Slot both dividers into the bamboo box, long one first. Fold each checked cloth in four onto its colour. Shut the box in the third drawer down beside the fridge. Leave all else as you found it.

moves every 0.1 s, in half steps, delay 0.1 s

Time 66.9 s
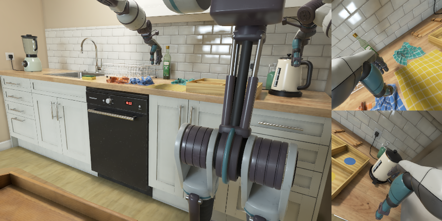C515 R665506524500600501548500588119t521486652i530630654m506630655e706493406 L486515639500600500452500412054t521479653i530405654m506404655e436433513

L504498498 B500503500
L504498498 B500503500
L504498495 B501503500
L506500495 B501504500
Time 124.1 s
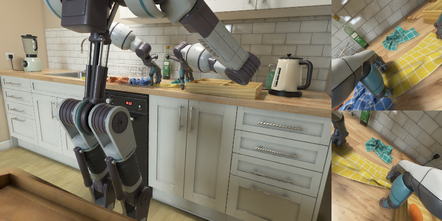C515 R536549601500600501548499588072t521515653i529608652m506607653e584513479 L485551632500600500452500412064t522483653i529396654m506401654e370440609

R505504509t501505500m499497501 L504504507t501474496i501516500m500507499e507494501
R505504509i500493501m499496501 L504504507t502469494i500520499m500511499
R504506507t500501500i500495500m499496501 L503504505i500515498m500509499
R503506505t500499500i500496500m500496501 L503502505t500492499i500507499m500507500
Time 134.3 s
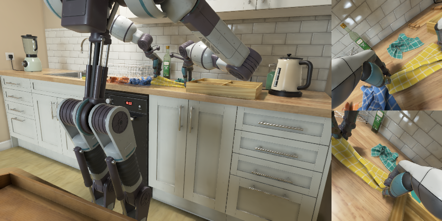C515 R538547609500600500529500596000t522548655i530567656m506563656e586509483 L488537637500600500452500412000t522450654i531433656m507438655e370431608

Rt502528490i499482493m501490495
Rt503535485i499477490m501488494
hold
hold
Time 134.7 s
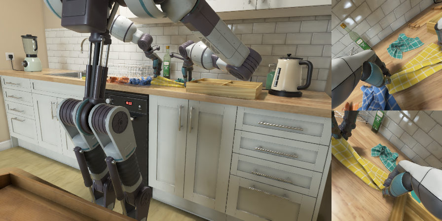C515 R538547609500600500529500596000t522549655i529566656m506562655e586509483 L488537637500600500452500412000t522450654i531433656m507438655e370431608

hold
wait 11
R500496500500502500500
R501492502500504500500
R501484502500508500500
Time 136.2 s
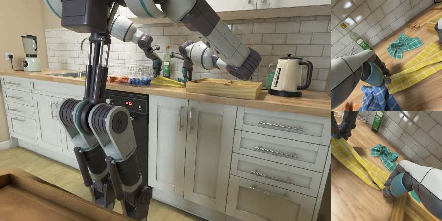C515 R538546609500600500529500596000t520549655i526566655m505561654e585509483 L488537637500600500452500412000t522450654i531433656m507438655e370431608

R501476502500514500500
R499472503500516500500
R499472503500516500500
R502472504500516500500
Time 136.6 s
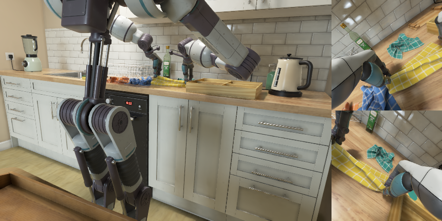C515 R538542609500600500538500593000t520549655i526566655m505561654e585508485 L488537637500600500452500412000t522450654i531433656m507438655e370431608

R502472504500514500500e498490519
R501480502499510498500
R500488500499506498500
R498496501
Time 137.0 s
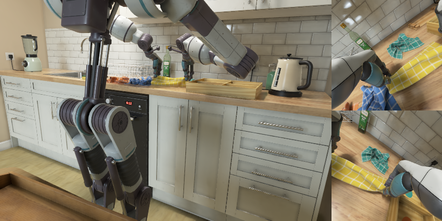C515 R539536610500600500547500588000t520549655i526566655m505561654e584507488 L488537637500600500452500412000t522450654i531433656m507438655e370431608

hold
hold
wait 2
R502494499 L500494500
R503486501 L500486500
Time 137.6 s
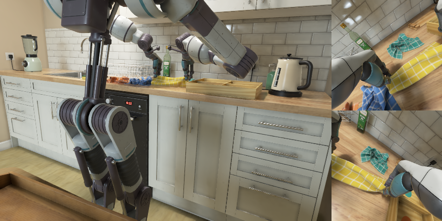C515 R538536610500600500548500588000t520549655i526566655m505561654e584507489 L488537637500600500452500412000t522450654i531433656m507438655e370431608

R504472503 L503472501
R505464504 L504462503e498474496
R506456504 L506456504
R508454503 L506456504
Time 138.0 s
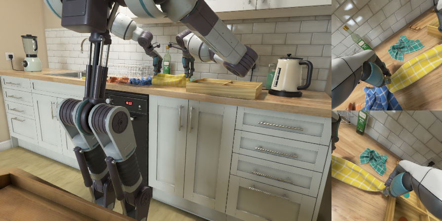C515 R539531611500600500548500588000t520549655i526566655m505561654e584505490 L488532637500600500452501412000t522450654i531433656m507438655e369428608

R506454504 L505456502498500501500
R506454504 L503454501e497472495
R504454500 L502454499
R503456496 L502456495
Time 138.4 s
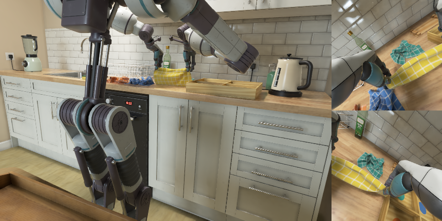C515 R541519611500600500548500588000t520549655i526566655m505561654e586500493 L489521638500600500452500412000t522450654i531433656m507438655e368421607

R501456493e511478508 L499458489
R498458487e510478506 L498458487
R495460482e508482503 L494460485
R493460481 L492460480
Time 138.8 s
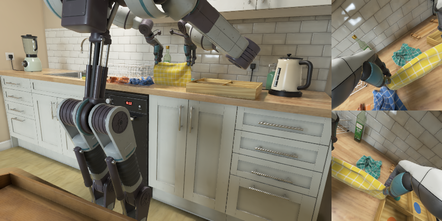C515 R541511609500600500548500588000t520549655i526566655m505561654e587497494 L489513636500600500452500412000t522450654i531433656m507438655e367418605

R490462476 L490462476
R490466471 L490466471e484480490
R489470470 L489472470e484482490
R486476469 L488476468e482486491
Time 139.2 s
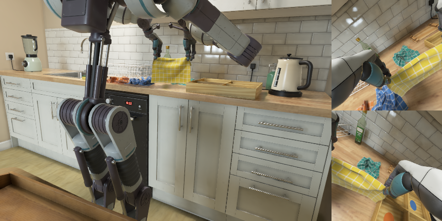C515 R539503604500600500548500588000t520549655i526566655m505561654e589494494 L487505631500600500452500412000t522450654i531433656m507438655e363415603

R485482467 L484484465e485492492
R483488466 L482488464e480494492
R479490464 L481490463e479496490
R477498460 L480498461e480500492
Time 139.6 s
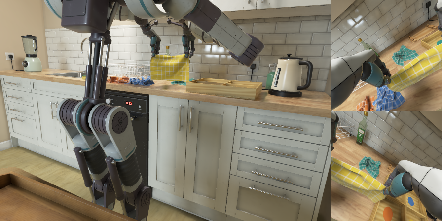C515 R535499596500600500548499588000t520549655i526566655m505561654e590494492 L483500623500600501452500412000t522450654i531433656m507438655e358413601

R479498459 L479500459e480500492
R479504459 L478506457e481502494
R479502459e513488486 L479504459e481502494
R479500459e521470485 L479502459e482502491
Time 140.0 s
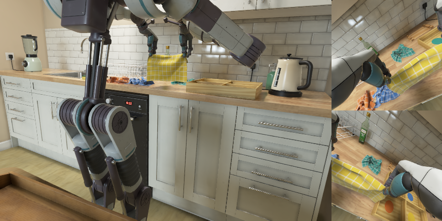C515 R531499588500600500548499588000t520549655i526566655m505561654e591495490 L479501615500600500452500412000t522450654i531433656m507438655e354413600

R478500462e518474486 L480500461e483502493
R481504463e516480487 L481504463e486504494
R486502473e516478492 L486504473e489502497
R492500484e513478495 L492500484
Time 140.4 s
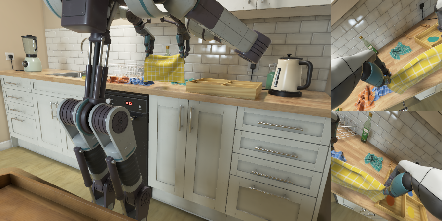C515 R526499579501600500548499588000t520549655i526566655m505561654e595490486 L474501606500600501452500412000t522450654i531433656m507438655e350414598

Re506488499
L499500498
hold
hold
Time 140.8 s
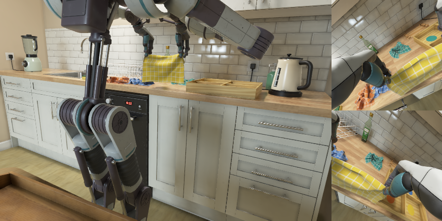C515 R525499577501600500548500588000t520549655i526566655m505561654e597487486 L473501604500600500452500412000t522450654i531433656m507438655e350414598

hold
hold
hold
hold
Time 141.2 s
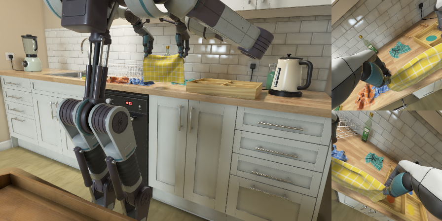C515 R525499577500600500548500588000t520549655i526566655m505561654e597487486 L473501604500600500452500412000t522450654i531433656m507438655e350414598

hold
hold
hold
hold
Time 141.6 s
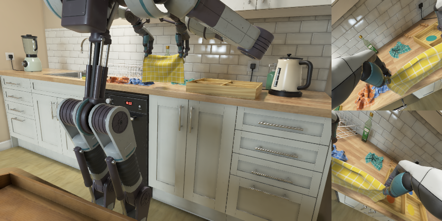C515 R525499577500600500548500588000t520549655i526566655m505561654e597487486 L473501604500600500452500412000t522450654i531433656m507438655e350414598

hold
hold
hold
hold
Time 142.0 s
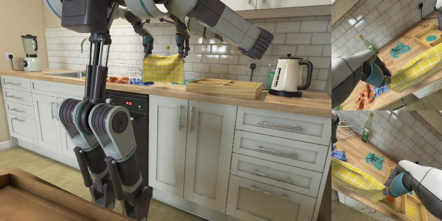C515 R525499577500600500548500588000t520549655i526566655m505561654e597487486 L473501604500600500452500412000t522450654i531433656m507438655e350414598

hold
hold
hold
hold
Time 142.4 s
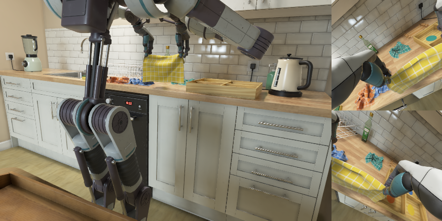C515 R525499577500600500548500588000t520549655i526566655m505561654e597487486 L473501604500600500452500412000t522450654i531433656m507438655e350414598

hold
hold
hold
hold
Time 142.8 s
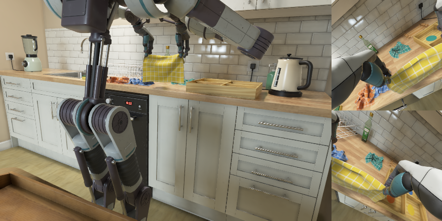C515 R525499577500600500548500588000t520549655i526566655m505561654e597487486 L473501604500600500452500412000t522450654i531433656m507438655e350414598

hold
hold
hold
hold
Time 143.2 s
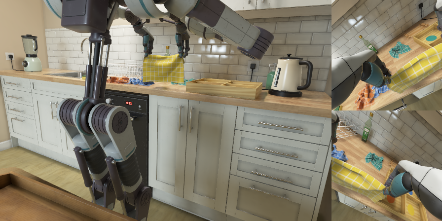C515 R525499577500600500548500588000t520549655i526566655m505561654e597487486 L473501604500600500452500412000t522450654i531433656m507438655e350414598

R500506500 L501506502
R498512501 L501512502
R499522503 L499520503
R498530505 L498526505
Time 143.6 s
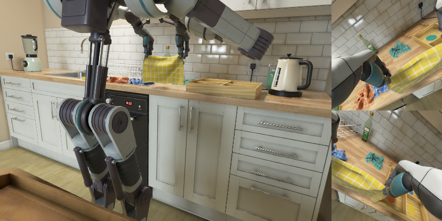C515 R525501578500600500548500588000t520549655i526566655m505561654e596488486 L473503604500600500452500412000t522450654i531433656m507438655e350414598

R500534509 L500530509
R502534513 L502532513
R508532516 L506530517e508510507
R510530520 L511528521e513506509
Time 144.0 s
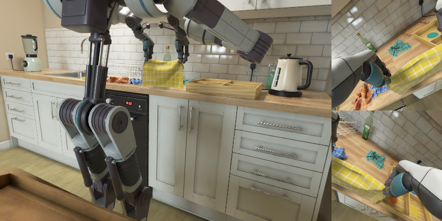C515 R525509580500600500548500588000t520549655i526566655m505561654e595491484 L473509606500600500452500412000t522450654i531433656m507438655e351418599

R514526522 L513526525e513506509
R515528524 L513528525e516512510
R515524526503500501500 L513522525502500499500e515510508
R512526523504500500500 L513524525504500498500e513512509
